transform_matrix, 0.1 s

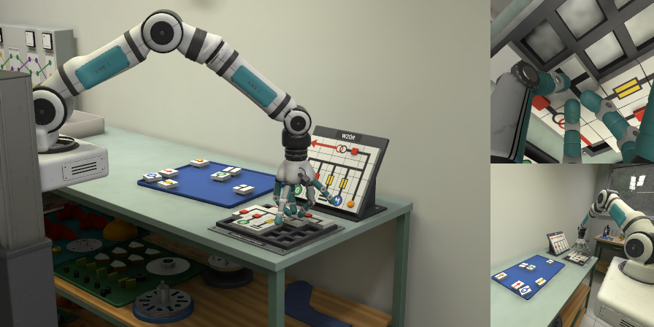R 524 -436 915, 0 0 -100, -1 100 0, 17, tips 0 -17 144, 111 -36 131, 10 13 144, -9 13 143, -111 -36 131. Base. Camera -882 -1652 1574, 68 68 -27, 70 -71 -1
matrix: -1.000 -0.011 -0.001 0.524 -0.011 1.000 0.002 -0.436 0.001 0.002 -1.000 0.915; gripper: 0.017; thumb: 0.000 -0.017 0.144; index: 0.111 -0.036 0.131; middle: 0.010 0.013 0.144; ring: -0.009 0.013 0.143; little: -0.111 -0.036 0.131
base: 0.000 0.000 0.000

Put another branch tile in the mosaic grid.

matrix: -1.000 -0.011 -0.001 0.524 -0.011 1.000 0.001 -0.436 0.001 0.001 -1.000 0.906; gripper: 0.028; thumb: 0.000 -0.022 0.147; index: 0.112 -0.036 0.129; middle: 0.013 0.018 0.147; ring: -0.013 0.018 0.147; little: -0.113 -0.037 0.129
